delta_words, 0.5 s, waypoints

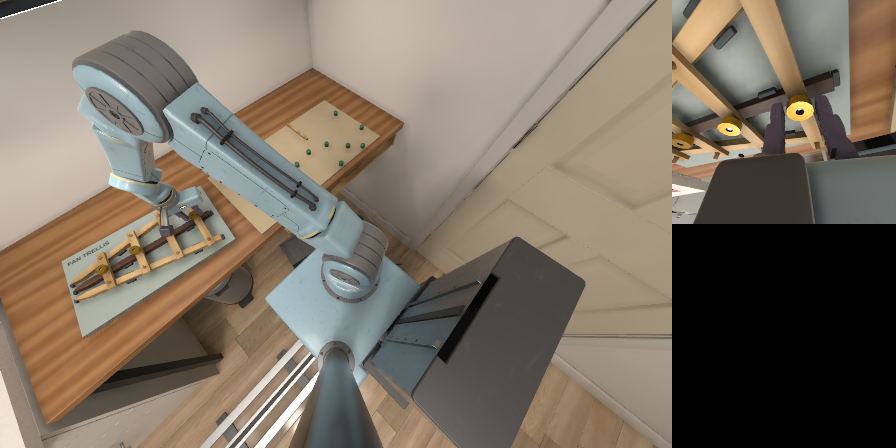R -458 608 322, -1 100 0, 88 1 48, 31. Base. Camera 1545, 0 90 44, 100 0 0

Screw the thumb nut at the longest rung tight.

R right 15 down 1 near 8 ccw 67 B500500500
